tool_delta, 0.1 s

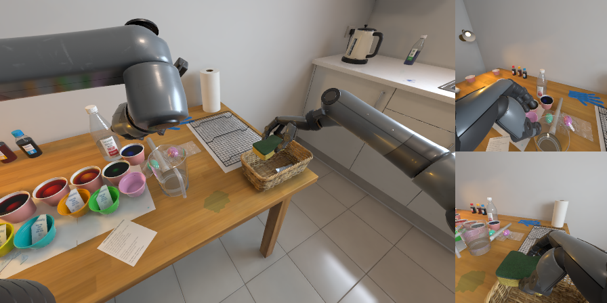R 148 387 516, -54 81 -23, -51 -9 86, 41, tips 16 14 124, 26 72 125, 6 71 125, -13 41 66. L -187 249 386, 4 81 58, 98 8 -18, 31, tips 17 -23 123, 26 -70 125, 6 -70 124, -13 -41 67. Camera 548, 0 64 77, 100 0 0

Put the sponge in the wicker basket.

R463495537502499498485t500508499i500495499m500496499r500500499 L500500500500500500501t500500500i500499500m500499500r500500499
